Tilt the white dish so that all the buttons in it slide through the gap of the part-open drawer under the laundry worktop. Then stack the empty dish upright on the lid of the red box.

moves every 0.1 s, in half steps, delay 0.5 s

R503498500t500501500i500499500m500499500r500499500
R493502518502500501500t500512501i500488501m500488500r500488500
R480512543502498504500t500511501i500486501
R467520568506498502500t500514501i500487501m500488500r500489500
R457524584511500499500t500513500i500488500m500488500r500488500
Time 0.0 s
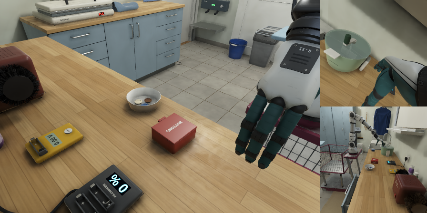C535 R545553306500600500432500427096t515488623i521606624m504606625r487607622e621452384

R452528593515504494500t500512500i500489500m500488500r500488500
R451528594519508490500t500512500i500490500m500488500r500488500
R448530594520516485500t500511500i500489500m500488500r500488500
R447528592518522484500t500510500i500495500m500490500r500490500
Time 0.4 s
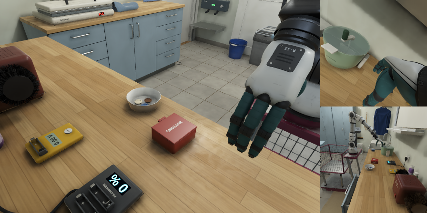C535 R541556312499600501433500426081t515499624i521593625m504595625r488596622e621452384

R450528588517528486500t500502500i500495500m500495500r500495500
R453526585513534487500t500502500i500497500m500497500r500497500
R458526579508538491500t500502499i500496499
R463522573502538494500t501512498i500492498m500496499
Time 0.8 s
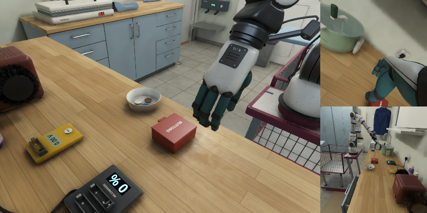C535 R531562332505599513430513430052t515514625i521580626m504581625r488581622e617452383

R469520565500538500500t500503500i500498500m500498500
R471520559496538505500t500498501i500502501m500501500
R475518552494536511500
R479516550494536516500
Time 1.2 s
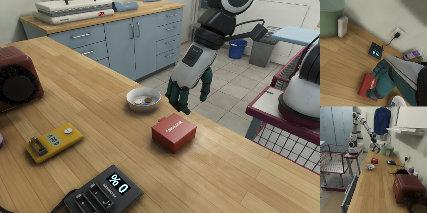C535 R520569352520596520418527449039t515519625i521573626m504573625r488573622e606454378

R483514546495534519500t500499500i500501500
R484516541495534522500
R487516538496532523500
R489514535500530526500
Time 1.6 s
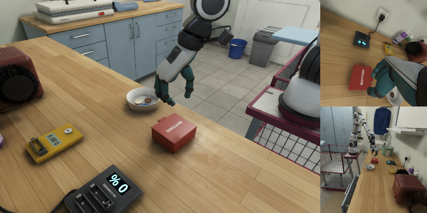C535 R513574365524596511407526474033t515523624i521571625m504572625r488573622e599456376

R490514534501530527500
R490514531501530527500
R491514526503528528500
R492516525504526529500e473514470
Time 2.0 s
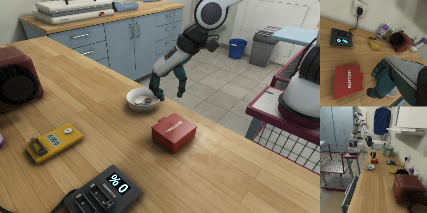C535 R508578374512599502401512498036t515521625i521572626m504573625r488573622e598456376

R494518523505526528500
R495516525507526526500
R495518519508526528500
R496518517510526526500
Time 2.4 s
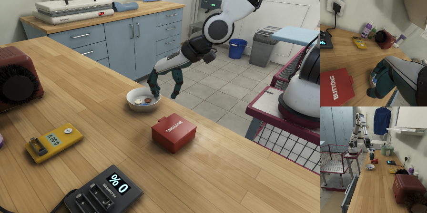C535 R504582381493600501402493520036t515521625i521572626m504573625r488573622e596458371

R496516515511522525500
R498512512509518520500
R501510508507514514500
R502506504504508508500
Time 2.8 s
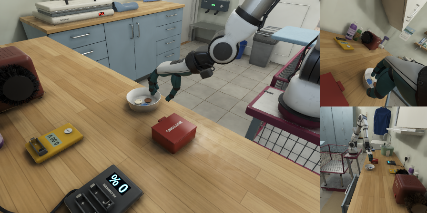C535 R501585387474596509412472538036t515521625i521572626m504573625r488573622e589461363

R502502501503504505500
hold
hold
R502496501
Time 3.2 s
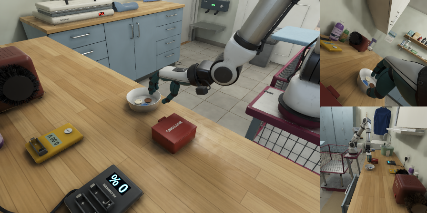C535 R500589390460590520424456548036t515521625i521572626m504573625r488573622e581469351

hold
hold
R504494501
hold
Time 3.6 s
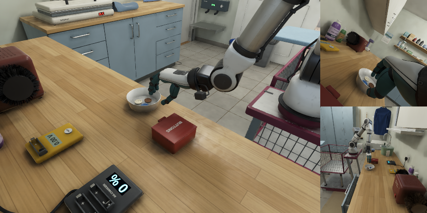C535 R499590390458588522427453549036t515521625i521572626m504573625r488573622e578472347

R503494500
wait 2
R500510503t500506500i500494500m500495500r500495500
R499522504
R498532506i500494500m500495500r500495500
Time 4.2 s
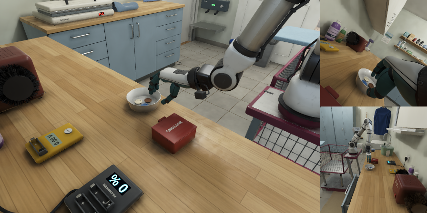C535 R499590390458588522427453549036t515521625i521572626m504573625r488573622e579472348

R498534506t500505500i500494500m500495500r500494500
R499530504t500505500i500494500m500495500r500495500
R499524502t500505500i500494500m500495500r500494500
R499516502t500504500i500494500m500495500r500494500
R499508502t500505500i500494500m500495500r500499500
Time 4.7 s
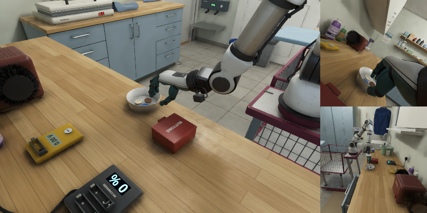C535 R499594391458588522427453549026t515527625i521566626m504568625r488568622e574475346

Rt500505500i500493500m500495500
Rt500505500i500493500m500495500
Rt500505500i500498499m500495500
Rt500505500m500494500
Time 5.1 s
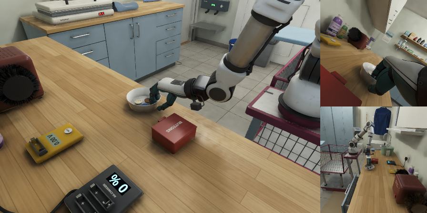C535 R498600392458588522427453549014t515532625i521559626m504562625r487562622e568481343

Rt500502499i500496498m500499499r500499499
Rt501516493i499486495m500495497r500497499
Rt504531484i498477491m501491494r500495498
Rt506540476i497473487m501488493r501495498
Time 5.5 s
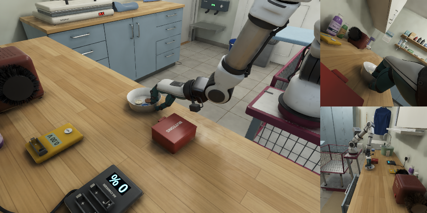C535 R497601392458588522427453550003t515537625i521554626m504556626r487562622e567481343

Rr501495499
Rm500488494r500496499
hold
Ri497474486r500496499
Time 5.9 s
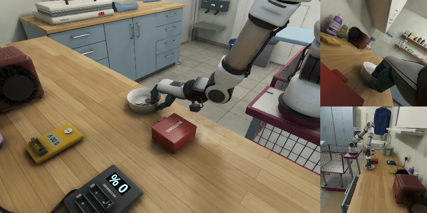C535 R498601392459588522427453550000t515539624i521552626m504555625r487560621e567481343

hold
hold
R503486503
R504474508503496500500
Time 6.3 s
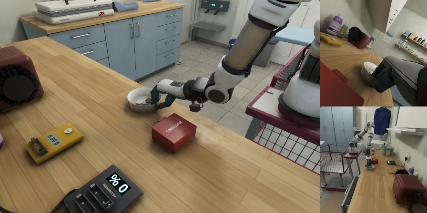C535 R498601392459588522427453550000t516541624i521552626m504554625r488558621e567481343

R503468521504490498500
R502466538508486496500
R501466558514480496500t504537478r500497499
R498470571516472493500
R497472586518468491500
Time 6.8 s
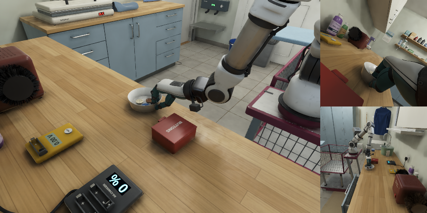C535 R498600392459588522427453549000t516540624i521552626m503554625r488557621e568480344

R496474593519468493500
R494476601519468493500
R491480604519468493500
R489482610519466493500
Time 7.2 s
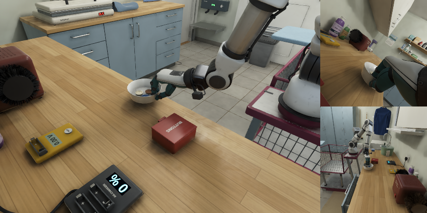C535 R497594400459588524421453539000t516541623i522552626m503554625r488556621e570475352

R486486611519466493500
R485490609518468491500
R484494607518468491500
R483498608519466493500
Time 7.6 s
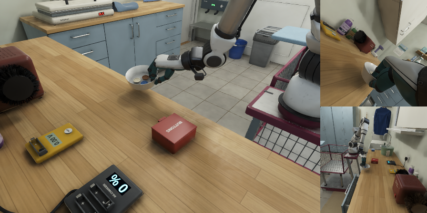C535 R495589422459587527411455509000t516541623i522552626m503554625r487556621e565472375

R481504604519466493500e455546567
R479510591519468493500
R477514587519468493500i497473485r501496499
R479514576519468493500
